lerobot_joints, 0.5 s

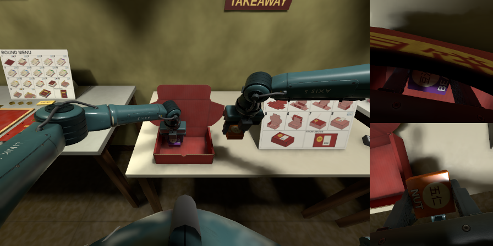R joints 113 43 -120 110 -90 66 -115, 476 -184 170, 22 0 -98, 0 -100 0, 57. L joints 80 14 -102 70 -103 68 -119, 555 50 28, 17 -1 -98, 0 -100 1, 57. Torso joints 402. Base. Head 0 42. Camera 113 0 537, 74 0 -67, 0 -100 0
{"right_j1.pos": 113.0, "right_j2.pos": 42.5, "right_j3.pos": -119.7, "right_j4.pos": 110.0, "right_j5.pos": -90.4, "right_j6.pos": 66.1, "right_j7.pos": -114.6, "right_grip.pos": 52, "left_j1.pos": 80.0, "left_j2.pos": 14.0, "left_j3.pos": -101.8, "left_j4.pos": 70.4, "left_j5.pos": -103.4, "left_j6.pos": 67.9, "left_j7.pos": -119.2, "left_grip.pos": 52, "t1.pos": 402.3, "forward.pos": 0.0, "left.pos": 0.0, "turn_left.pos": 0.0, "pan.pos": 0.0, "tilt.pos": 42.0}

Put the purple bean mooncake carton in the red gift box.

{"right_j1.pos": 113.1, "right_j2.pos": 42.5, "right_j3.pos": -119.7, "right_j4.pos": 110.0, "right_j5.pos": -90.4, "right_j6.pos": 66.2, "right_j7.pos": -114.6, "right_grip.pos": 50, "left_j1.pos": 79.3, "left_j2.pos": 13.6, "left_j3.pos": -102.3, "left_j4.pos": 69.9, "left_j5.pos": -104.4, "left_j6.pos": 67.3, "left_j7.pos": -118.3, "left_grip.pos": 64, "t1.pos": 402.3, "forward.pos": -0.1, "left.pos": 0.1, "turn_left.pos": 0.0, "pan.pos": 0.1, "tilt.pos": 42.0}
